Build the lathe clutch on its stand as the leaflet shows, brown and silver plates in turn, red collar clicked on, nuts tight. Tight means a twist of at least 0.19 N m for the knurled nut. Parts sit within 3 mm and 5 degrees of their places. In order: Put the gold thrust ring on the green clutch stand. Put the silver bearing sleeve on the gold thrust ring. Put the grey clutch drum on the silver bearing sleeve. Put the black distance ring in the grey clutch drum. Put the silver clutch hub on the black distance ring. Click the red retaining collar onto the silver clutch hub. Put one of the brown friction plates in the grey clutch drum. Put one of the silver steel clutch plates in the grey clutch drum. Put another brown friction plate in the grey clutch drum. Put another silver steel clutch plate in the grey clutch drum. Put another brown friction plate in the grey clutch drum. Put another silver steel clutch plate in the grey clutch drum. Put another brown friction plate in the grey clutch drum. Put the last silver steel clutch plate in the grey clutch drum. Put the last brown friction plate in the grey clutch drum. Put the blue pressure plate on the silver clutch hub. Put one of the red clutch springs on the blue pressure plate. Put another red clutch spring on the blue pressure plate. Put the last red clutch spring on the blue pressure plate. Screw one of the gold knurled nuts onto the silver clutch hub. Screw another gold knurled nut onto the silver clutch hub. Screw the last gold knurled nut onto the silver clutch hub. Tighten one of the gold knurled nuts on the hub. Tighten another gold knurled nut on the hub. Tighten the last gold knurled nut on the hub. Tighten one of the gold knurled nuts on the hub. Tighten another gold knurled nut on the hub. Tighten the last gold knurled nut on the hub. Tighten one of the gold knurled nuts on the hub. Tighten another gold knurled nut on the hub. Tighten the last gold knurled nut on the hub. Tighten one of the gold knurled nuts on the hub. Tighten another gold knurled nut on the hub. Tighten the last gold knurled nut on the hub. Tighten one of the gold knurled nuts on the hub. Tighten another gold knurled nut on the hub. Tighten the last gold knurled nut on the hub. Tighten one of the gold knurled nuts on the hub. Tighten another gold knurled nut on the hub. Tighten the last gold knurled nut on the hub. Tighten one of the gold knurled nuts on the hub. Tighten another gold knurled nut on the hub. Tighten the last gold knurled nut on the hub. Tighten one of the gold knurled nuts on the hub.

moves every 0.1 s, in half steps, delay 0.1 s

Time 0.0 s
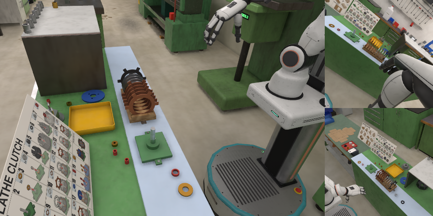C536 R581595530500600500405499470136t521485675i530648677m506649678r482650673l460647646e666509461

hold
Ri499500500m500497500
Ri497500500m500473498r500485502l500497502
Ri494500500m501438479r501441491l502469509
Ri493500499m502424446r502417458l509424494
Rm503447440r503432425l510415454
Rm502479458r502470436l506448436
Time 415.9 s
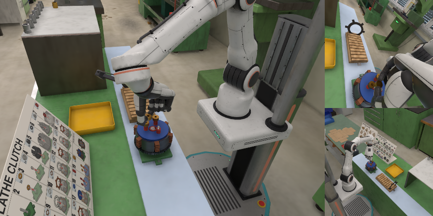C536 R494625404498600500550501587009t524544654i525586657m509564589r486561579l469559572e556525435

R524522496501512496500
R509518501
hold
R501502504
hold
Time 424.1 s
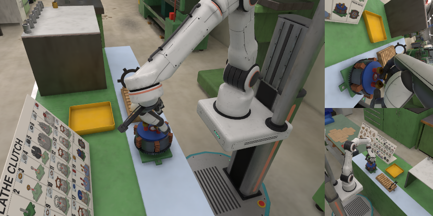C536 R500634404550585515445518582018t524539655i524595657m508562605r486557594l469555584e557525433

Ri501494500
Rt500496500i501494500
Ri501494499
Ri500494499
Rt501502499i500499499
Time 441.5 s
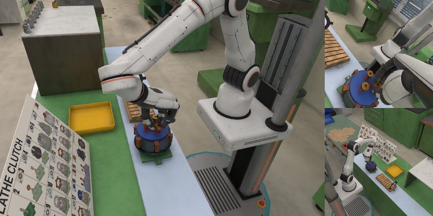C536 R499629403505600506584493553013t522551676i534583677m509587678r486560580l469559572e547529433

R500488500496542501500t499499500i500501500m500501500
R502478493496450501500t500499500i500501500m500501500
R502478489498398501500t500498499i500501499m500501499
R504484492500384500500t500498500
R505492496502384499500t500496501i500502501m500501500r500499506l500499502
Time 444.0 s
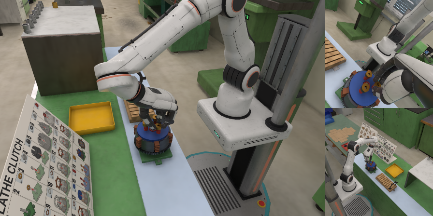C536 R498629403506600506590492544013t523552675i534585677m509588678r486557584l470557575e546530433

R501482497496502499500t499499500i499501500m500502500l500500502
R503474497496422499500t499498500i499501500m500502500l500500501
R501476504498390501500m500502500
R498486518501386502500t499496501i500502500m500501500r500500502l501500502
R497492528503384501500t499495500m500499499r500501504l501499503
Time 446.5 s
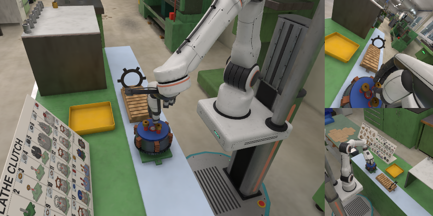C536 R496629414497600507500493600014t522550676i533583677m509588678r486559583l469558575e567521441

R496500501499616498500t501513496i499493498m500488495r500501497
R496498501497614497500t500513496r499502498
R496498501497612499500t500510497i499494498m500491497r500501499
R498498501497616499500t499503499i499498499m499497499r500500501
R498494501496590499500t500499500i499500500m499500500r500499501
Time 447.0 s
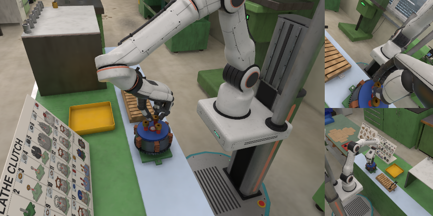C536 R496629415506600506589492544014t523551676i534584678m509589678r486561580l469559573e547528438

R499484496496506499500t499498500i499501500m500501500r500499501
R502476493496424501500t499497500i499500499m500501499
R504480492498390501500t499497500i500500499m500502499
R505488496500382500500m500502500
R506496498502382499500t500497500i500503500m500499500r500499503l501497504
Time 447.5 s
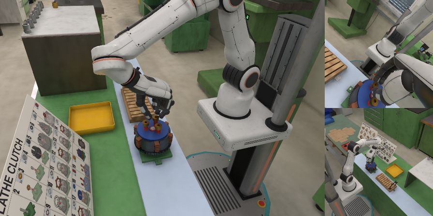C536 R496626414505600504584493554020t522548676i534586677m509591678r486559581l469559573e549527438

R506498498503384501500t500497501r500498509l500498504
R506498500503386501500t500497501i500502501l501498507
R507498502503386501500r500499506l501499505
R506500504501384502500r500500503l500500504
R506504504501386502500t500504500i500496500m500496500r500500504l501499504
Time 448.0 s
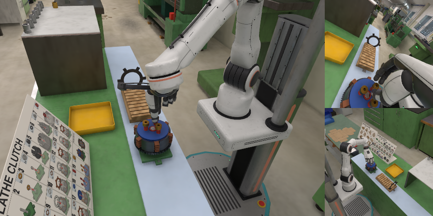C536 R496626413498600507489493599025t522544677i534590678m509590678r486557590l469556580e570519444

R504512505501394502500t500505500i500494500m500495500
R504518505501402502500m500495500
R503512503499464503500t500505499i499497499m500498499r500500499
R502504499499544503500t500514496i499495498m500495497r500500496l500501497
R498502494500590500500t500516495i499494498m500494497l501500496
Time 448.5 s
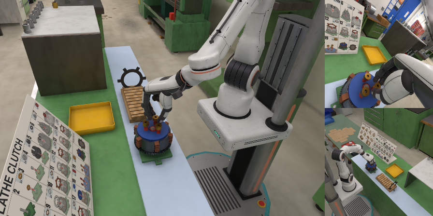C536 R497629414493600503420493560017t522547677i534584678m509586678r486557594l470555584e589517464

R496502495502606499500t501513496i499495498r500500496l501501496
R493500498502608499500t502513496i499493498m500491497r500500496l501501496
R493500498499610498500r500500496
R494500500499614498500m499490496r500501496l500501497
R492498503499614498500r499501496l500501497
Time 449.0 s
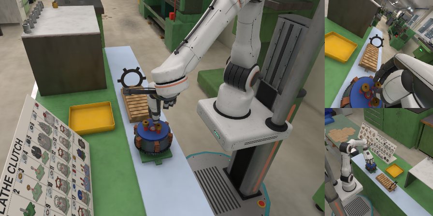C536 R497630414498600507505493600014t521550676i534584678m509588678r486557587l470557578e566521440

R494498502499614498500t502511497r499501496l500501497
R494498502497614499500
R496498501496612499500t500506498i499496498m500494498l500500499
R497496503496614499500t499500500i500499500m500499500r500500501l500500501
R499490503496578499500t498499500i500499500m500501500r500500502
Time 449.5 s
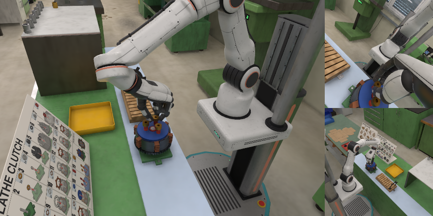C536 R496630414506600505591493541014t523551676i535585678m508588678r486558582l469558574e547528438

R499478498496490499500t498498500i499500500m500502500
R499472492496414501500t499497500i499500499m500502499
R495478485500386500500t500497500i499501499m500503500
R487488481503384501500t500496500i500504500m500501500r500500503l500500502
R481496477503382501500t500496500m500499500r500498504l500500504
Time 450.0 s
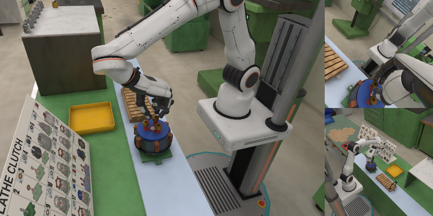C536 R495625413505600504582493557020t521548676i534587678m508591678r486558584l469558576e549527437

R481498477503384501500i499502500r500498504l500500504
R481498475503382501500t500498501m501499500r500499504l501497504
R485500480501386502500t500497501l501498504
R491502486501388502500r500500503l501498504
R496506495501390502500t500504500i500496500m500496500r500501503
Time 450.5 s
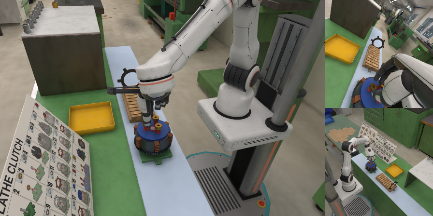C536 R489625406498600507486493599026t521543677i533590678m509590678r486556590l469556582e565522438

R499514503499398503500t500506500i500495500m500494500
R500518506499404503500i500495500
R504512505499434503500t500505498i500498499m500498498
R503506503499472503500t500507498i500499499m500497498r500501497l500501498
Rt500510497i500496499m499494498r500500496l501501496
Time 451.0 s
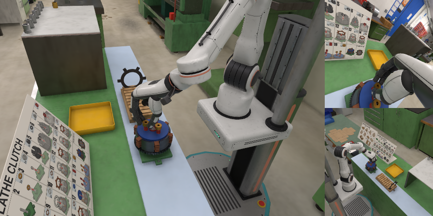C536 R488629406493600503415493552018t522547677i533585678m509587678r486557593l470555584e583517458

Rr500500496
Rt499510497i499496499m500493498r500501497l500501497
R499502498500530500500t499511497r500501497l500501498
R498502494500572500500t499512497m500492497r499501498l500500498
R495502493502596499500t500513497i499497499r499501498l500500498
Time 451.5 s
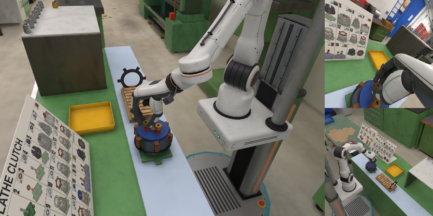C536 R488629406492600502419493558015t522548676i533582677m509587678r486558588l470557579e582517456

R494502496501606497500t501513496i500496499m499490496r500501498
R493502498501614497500t502513496m499488496r500501497l501501498
R494502500501614497500t502514496i499495498m500489496r500501497l501501497
R494500502499612498500i499494498m500488496r500501497
R495500504499614498500t501512496i499495498r500501497l500501497
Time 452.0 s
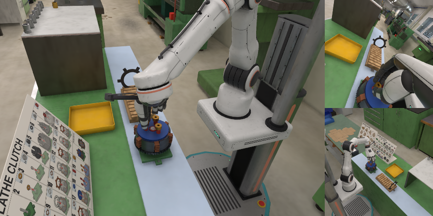C536 R487629405498600508507492599014t521551676i534583677m509589679r486559584l470558576e558525433

R496500506497616499500t500510497m499489496r500501497
R498500505497612499500t500509497i499496499r499502498l500501498
R499498504497612499500t500505499i499498500m500494498r500501500l501500500
R501498504496612499500t500501500i500499500m501499500r500499501l500499501
R503494501496574499500t499499500i500500499m500501500
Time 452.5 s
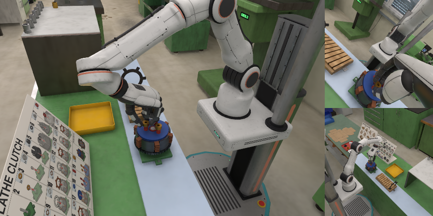C536 R487629406506600506592492539015t522551676i534584678m509589679r486561580l469559573e539534433

R502484495496492499500t499499500i500501499m500502500l500500501
R503478490496422501500t499498500m500502500
R503482490498394501500t500498500i500502500m500503500
R505490496500386500500t500496499m500501499r500500502l501500501
R506494498503382501500t500496500i499503501m500499499r500499503l500500503
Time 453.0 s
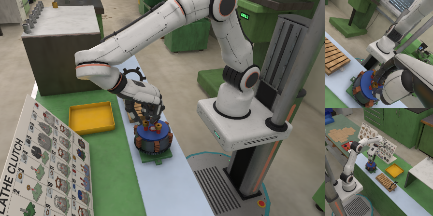C536 R487626405506600504584493554020t522548676i534586677m510592679r486559582l469559574e541533432

R506496500503384501500r500496505l501497507
R506498500503384501500i499502500m499498499r500499507l501498506
R505498502503384501500t500499500i500501500r500500506l500500504
R506500504503384501500t500499500r500501505l500500502
R508504504501386502500t500503500i500497500m500497500r500500504l501499503
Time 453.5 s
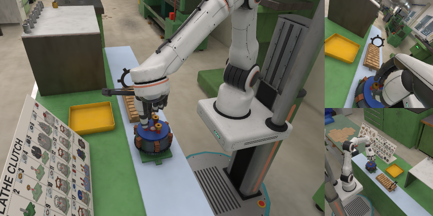C536 R488626405499600506489494599025t521544676i533590678m509591678r486557590l469557581e563523436

R506510504501394502500t500504500i500495500m500496500
R503514508499404503500t500504500i500495500m500496500
R501512504499456503500t500499500i500500499m501500500
R504506499501536502500t500505499i500499499m500498499r500500498l500500499
R500502494501588502500t500506498i499498499m500497498r500501497l500500497
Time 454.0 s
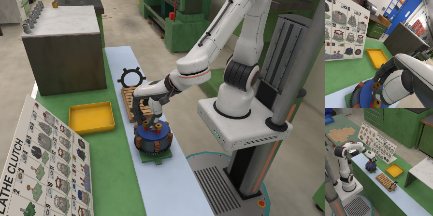C536 R488629406494600503420493559019t522546676i534585678m509588678r486557594l470556584e581517455

R496502495503606501500t501508498i499496499m499495498r500500496l500500497
R495502498502614499500t501507498i499495499m500493498r500501496l500501497
R493500498501616497500t501507498
R494500500499616496500t501507498i499494499m500492497r499501498l501501498
R494500502499612496500t501508498i499494498m499491497r499500498
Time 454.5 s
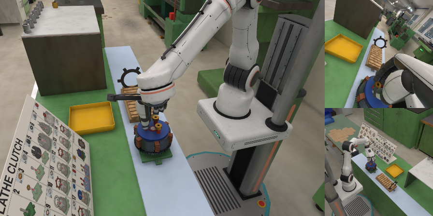C536 R488629405498600508506493600016t522550675i534586678m509590678r486558589l469557580e558525433

R497498503499614498500i499493498m499490496l501500498
R499500503497616499500t501509497i499493497r500501498
R499498503496612499500t500506499i499495499m500494498r500501499
R499496503496610499500t499501500i499499500m501500500r500500501l500500501
R501492502496580499500t499499500i499500500m500502500
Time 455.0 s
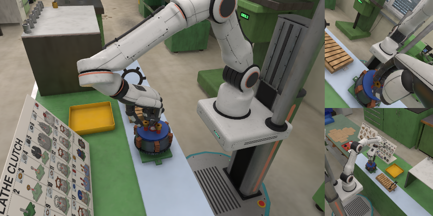C536 R487629406506600505591493540015t523551675i534587678m509589678r486558586l470557578e539534433

R502482499496502499500t499498500i499501500m500502500
R504474494496426499500t499498500i500501500m499503500
R514478491498392501500m500502500
R525488491501386502500t499497500i500501500m500499500r500500502l501500502
R533492491503384501500t499496501r500500503l500500502
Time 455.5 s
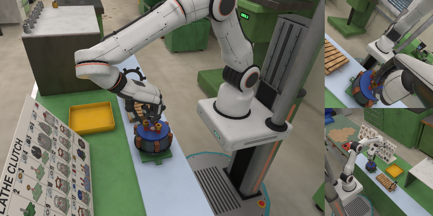C536 R488625405506600503585493553021t522548676i534589678m509592678r486558587l469557579e542532433

R537496491504384501500r500500503l501499503
R541498490503382501500t500497501i500501500r500500503l501499503
R540498493503384501500t500498500r500500503l500500502
R533500497503384501500r500499502l500500502
R522506501503386501500t500504500i500496500m500496500r500499502
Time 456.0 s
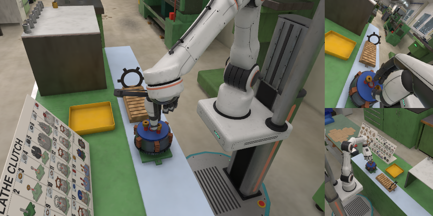C536 R497625402498600506491493599025t521543677i534590678m509590678r486558592l470556583e567521438

R510514505500390500500t500504499i500497499m499497499
R505520507500400500500t501515496i499492498m499493497r500500498l501500498
R502514506501430502500t500501500i500499500m500499500r500501500l501500500
R501506504501468502500t500505499i500497500m500497500r500500499l501500499
R499504503500492500500m500496499r500500498l500500498
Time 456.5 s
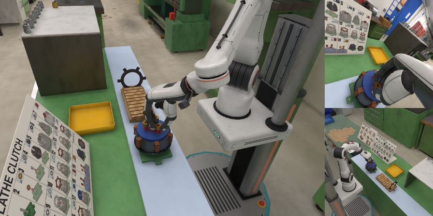C536 R500629402493600503416492553016t523548676i533584677m509587677r486557593l470556583e585517461

R499502503t499508498i499497499m500495498r500500496l500500497
Rt499509498i499497499m500495498l500501497
R498502501500526500500t499510497m500494498r500501497l500501497
R497502497500566500500t499511497i500497499r500501497
R495504493500594500500t500512497i500496499m500493498l501500498
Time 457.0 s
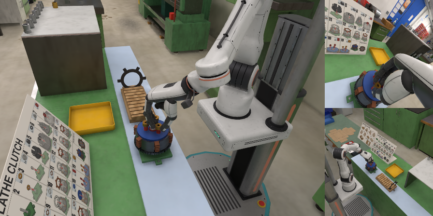C536 R500629402493600503418493557016t522548676i533583677m509587678r486557589l470557580e585517459

R494502496502608499500m500491497r499501498
R493502498501614497500t502512497i499496499r499501498l500500498
R494504500501616497500t502512496r500501497l500501498
R494502502499614498500t502513496i499495498m499489495r500501497l500501497
R495500504499614498500i499494498m499488495r500501497l501501497
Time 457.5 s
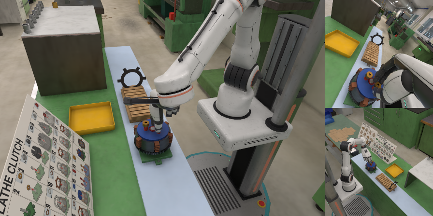C536 R499629402498600508505493600014t521550676i533583678m510589679r486559585l469557577e563523434

R495500504497614499500t501511497r500501497l500501497
R497500503497612499500m499487495r500501497
R499498504497614499500t500507498i499496499m499492497r500501499
R501498504496614499500t500501500i500499500m500499500r500500501l500499501
R503492501496578499500t499499500i500501500m500501500r500499502
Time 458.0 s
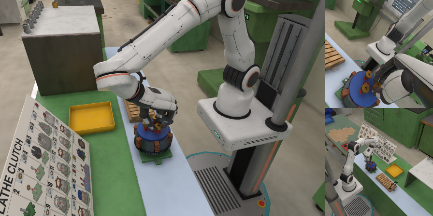C536 R499629403506600506591492541014t522551676i534584678m509589678r486560581l469559573e546530434

R502484495496488499500t499499500i500501500m500502500
R501480491496414499500t499499499i499501499m500502499
R504482492498388501500t499498499i499501499m500503500
R503490497503382501500i500502500m500502500
R506496498503382501500t500496500i500503500m500499500r500498504l501499505
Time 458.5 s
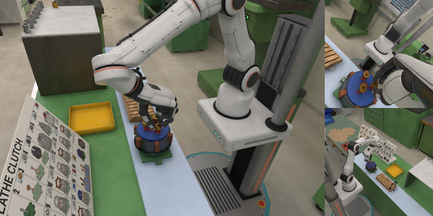C536 R499626401506600503582494557019t522548676i534586677m509592678r486559583l469558574e549529433

R506498500503382501500t500496501r500497505
R505496502503382501500i500502500r500497505
R505498502503384501500m500499500r500500503l500500502
R508502504503386503500r500500503l500500502
R506506506501386504500t500504500i500497500m500495499r500501505l501499505
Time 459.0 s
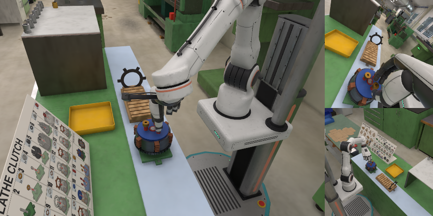C536 R500626401498600506485494599026t521543676i534590678m509591678r486556588l469557580e568521439

R503512508501390502500i500496500m500494499
R500516506501410502500t500504500i500496500m500499500
R503512501501484502500t500499500i500501500m500501500
R503502497501564502500t501512497i499496499m500494498r499501498l500500498
R497500492500602500500t502525491i498490496m499488495r500500496l500500496
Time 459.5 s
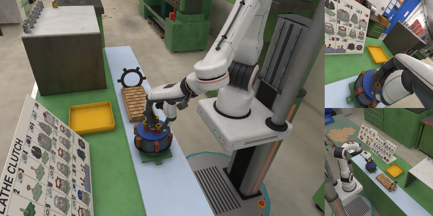C536 R500630402493600503423493563019t522546677i534586678m509588678r486557593l470556584e583517457

R495502498502612499500t503532487i497485494m498482492r500500496l501501496
R496502501501614497500t503527489r500500496l501501496
R496502501499616498500m499480491r500500496l501501497
R497500503499616498500r500501496l501501497
R499498503499614498500r500501496l500501497
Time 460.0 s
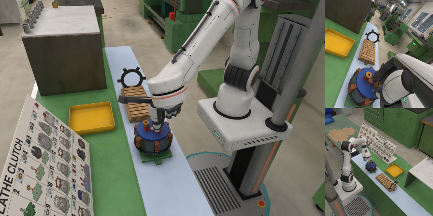C536 R499630402499600508516493598012t523553675i533585677m508589678r486557587l470557579e561524433

R499498503497614499500t500525489i498486495r500501496l500501497
R499498503497612497500t499522491i498488496m499483492
R501498502495612498500t499509497i499495498m500493497r499500500l501500500
R503494501496606499500t499500500i499500500m500501500r500500502l500499502
R503484497496538499500t499499500i499501500m500501500
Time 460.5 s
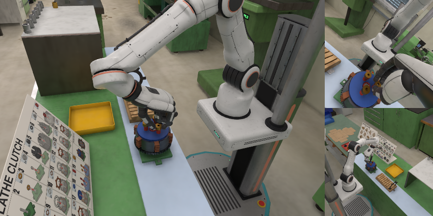C536 R498630403507600504595492531013t525553674i534586677m508589678r486558583l470558575e545530435

R504474494496448499500t499499500i499501500m500502500
R504476499498398501500
R498484513501388502500t499496500i500501500m501500500r500500502l501500502
R497490527503384501500t498494501m500499500r500499505l501498503
R497494533503384501500t498494502i501501501r499499506l501499505
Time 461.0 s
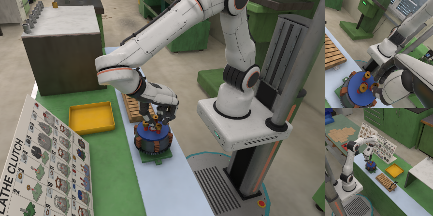C536 R498625403505600504576494565018t524550675i533588677m509591678r487558585l469557577e550528433

R498498537504382501500t498496501i500501501r499500506l500499505
R497498539504382501500t499497501i500501501r500500503l500500503
R498500532503386501500i500501500r500500502l500500502
R500504523501388504500t499500500i500499500m500499500r500500502
R503512516503394503500t499505500i500495500m500495500
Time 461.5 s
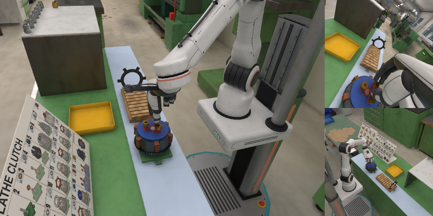C536 R497625412498600505477494597026t523543677i533590678m509591678r486557593l470556584e573519446

R502520512503400503500t499505500m500495500
R501518508501416502500t500501500i500499500m500499500
R502510506501450502500t500505498i500498499m500498498r500500498l501500499
R501502504501482502500t500507498r500500496l501500497
R498498501501496502500t500510498i499496499m500495499r500500496l501500496
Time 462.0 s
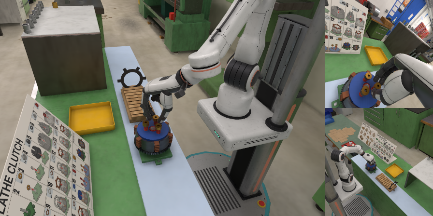C536 R497630414493600502415493551019t522546677i533586678m509587678r486557594l470556584e591517467

Ri499496499m500495499r500500496
R498498501501510502500t500510497r500501497l500501498
R499500498500546500500t500512497i500497499m500494498l500501498
R497500492500582500500t500513496i500496499m500493497r500501498
R495500493502600499500t501513496m500492497r500501497l500500498
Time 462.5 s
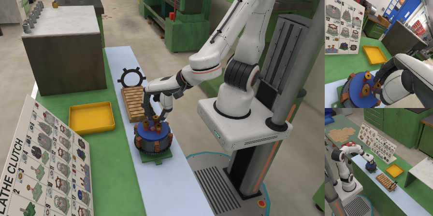C536 R497630414493600503423493563016t522548676i533583677m509586678r486558588l470557579e588517463

R494500496502610499500t502513496i499495498m500490496l500501498
R493500498501616497500t502513496m499489495r499501497l500501498
R493500498501614497500t502514496i499494498m499488495r499501497l500501498
R494498500499616498500i498493498m499487495r500501497l500501497
R496498501497614499500t502514496i498492498r500501497
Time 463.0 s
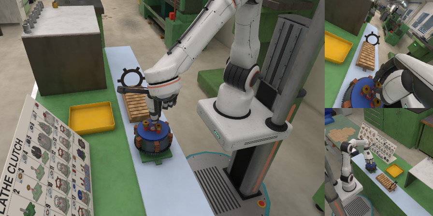C536 R496630414499600508515492599014t522550676i534583677m508588678r486559584l469558576e563522439

R496498501497614499500i498491497m500486494r500501497l501501498
R496496501497616499500t500511496i499492497m500488495l500500499
R498496501497614499500t499504499i499496499m500495499r500501500
R500494500496608499500t499499500i499500500m500501500r500499502l500500501
R501486497496536499500t498499500i499501500m500502500
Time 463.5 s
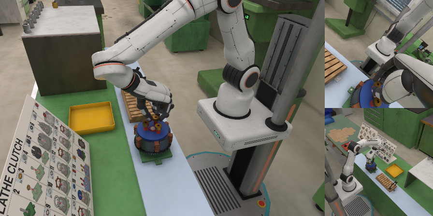C536 R496630414506600505595492531014t525551676i534585678m509588678r486560581l469559573e546528439

R500478494496442499500t498498500i499500499m500503500
R501478489498394501500t499498500i500500499m500503500
R504486492501386502500t500497500i500501499
R506494498503382501500t499496500m500500499r500499503l501498503
R506496500503382501500t499496500i500502500l501498504
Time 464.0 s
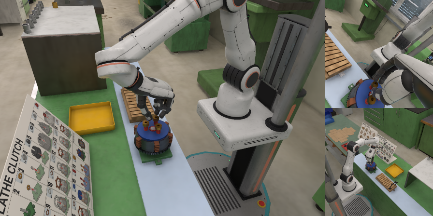C536 R496626413505600505575494566021t523548676i534588678m509592679r486559582l469559574e551526437

R506498500502384499500m500499500l500499503
R507498502503384501500t499498500m500499500r500500503l501497504
R506500504501386502500l501498504
R506504504501386502500t499500501m500498500r500499508l501499506
R506510504501390502500t499503501i500497501m500495500
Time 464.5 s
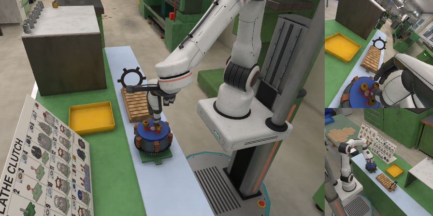C536 R497627413497600506475493596025t522543676i534590677m509590678r486558588l470555581e573518447

R504516505501398502500t499502501m500495500
R501514504501440502500t500503500i500495500m501500500
R502508499501520502500t500506498i499498499m500497498r500500499l500500499
R501504496501580502500t501514496i499495498m500493497r500500496l501501496
R498502494500602500500t502519493i498493497m499489495
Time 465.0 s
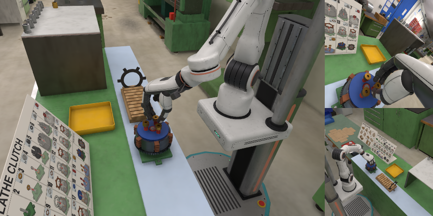C536 R497630414493600504426493567018t521547677i534585678m509589678r486557594l470555585e586517461

R495500498499606498500t503523492i498489496m499484494r500500496l501501496
R493500498501612497500t503523492i498488496m499483493r500500496l501501496
R495500498501612497500t502524491i498487495m499481492r500500496
R496500499499614498500r500501496l500501497
R496498499497616499500t501521492r500501496l500501497
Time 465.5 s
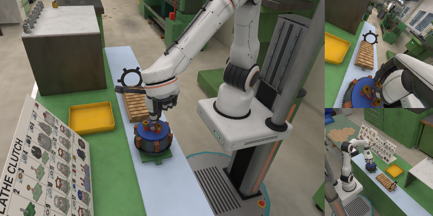C536 R496630413499600508520492598013t523553675i534585677m509589678r486557587l470557578e562522438

R496498501497614499500r499501496l500501497
R498498501497612499500t499515495i498490497m500486495
R500496500497614499500t499505498i499496499m500496498r500500501l500500501
R499492498496600499500t498500500i499500500m500502500r501500503
R501482496496518499500t498499500i500500499m500503500
